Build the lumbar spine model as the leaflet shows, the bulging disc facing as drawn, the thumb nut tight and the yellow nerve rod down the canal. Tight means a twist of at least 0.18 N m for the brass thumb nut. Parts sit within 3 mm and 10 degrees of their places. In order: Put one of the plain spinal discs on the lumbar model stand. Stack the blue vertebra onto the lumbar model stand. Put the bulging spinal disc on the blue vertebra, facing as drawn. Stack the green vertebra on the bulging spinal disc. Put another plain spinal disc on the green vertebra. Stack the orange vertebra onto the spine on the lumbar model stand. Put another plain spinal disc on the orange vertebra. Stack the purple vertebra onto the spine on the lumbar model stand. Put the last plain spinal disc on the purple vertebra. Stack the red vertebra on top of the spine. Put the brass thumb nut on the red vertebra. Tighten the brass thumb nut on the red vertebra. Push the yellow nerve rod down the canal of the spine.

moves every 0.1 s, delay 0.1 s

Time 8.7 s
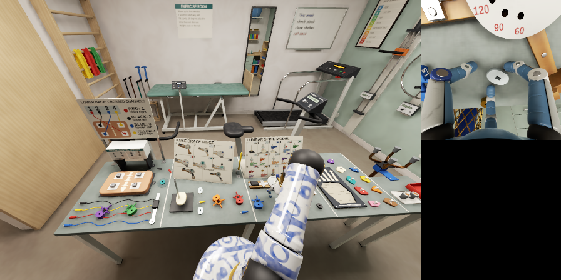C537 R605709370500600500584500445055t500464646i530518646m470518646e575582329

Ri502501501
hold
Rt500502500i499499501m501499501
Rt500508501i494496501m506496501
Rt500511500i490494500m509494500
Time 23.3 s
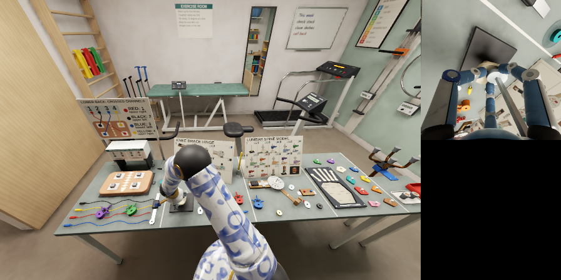C537 R453693364499594534498466594031t500482643i523512646m476512646e488566314

Rt500483505
Rt500481504
R500502499t500480505i501500500
Rt500478505
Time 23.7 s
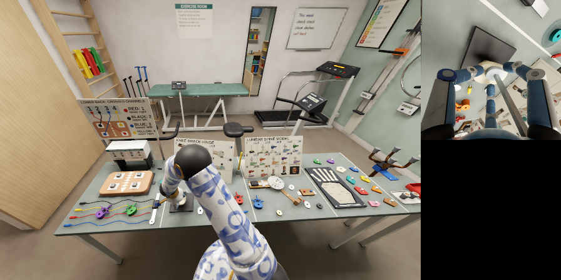C537 R452693364499594534498466594046t500475643i529517647m471517647e488565314

Rt500485503
Rt500504499
Rt500509499
Rt500508499
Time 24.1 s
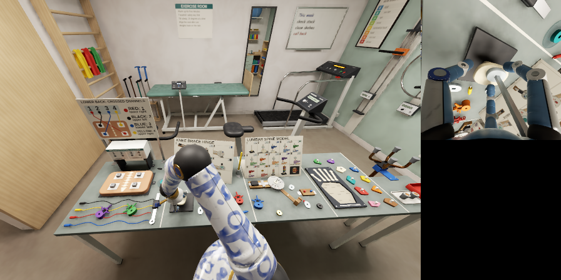C537 R453693363500594534498466594056t500460647i529517647m471517647e488565314

hold
hold
R501489495
R501478489
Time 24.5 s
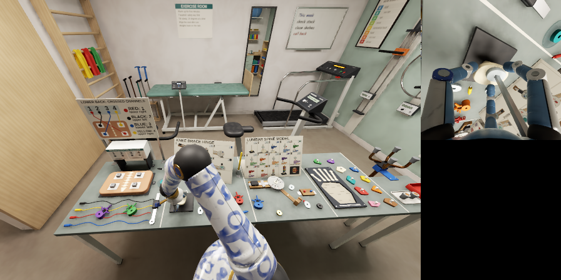C537 R453693363500594534498466594052t500465647i529517647m471517647e488564313

R503470478
R508469472499497499500t500498500i502502500m498501500
R526474476499488498500t500492500i507504500m493504500
R546481486499479498500t500489500i510506500m490506500
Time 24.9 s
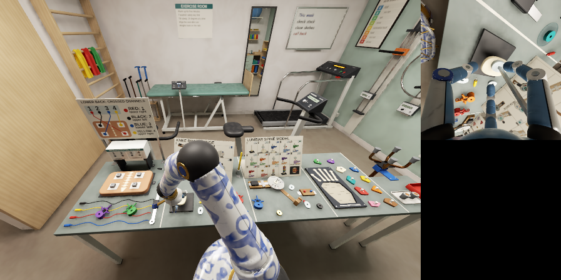C537 R455681354498594534494466594055t500464647i530518647m470517647e497553305

R558487495499474498500
R562492500499472497500i505503500
R562496502500472496500
R562498502500472494500t500499500
